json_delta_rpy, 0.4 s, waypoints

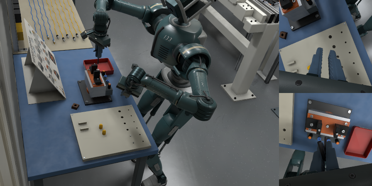R 441 -35 235, 0 0 -100, 43 -90 0, 5. L 374 215 173, 1 -45 -89, -81 52 -27, 14. Base. Camera 821 1250 1155, -34 -68 -65, -93 34 13

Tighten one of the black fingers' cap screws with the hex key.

{"right": {"position": {"x": 9.2, "y": 45.4, "z": -49.3}, "rotation": {"roll": 0.5, "pitch": -0.2, "yaw": 4.9}, "grip": 0.00}, "left": {"position": {"x": -5.4, "y": 4.7, "z": -16.6}, "rotation": {"roll": -1.4, "pitch": -1.4, "yaw": -3.6}}, "base": {"forward": -0.1, "left": -0.1, "turn_left": 0.0}}
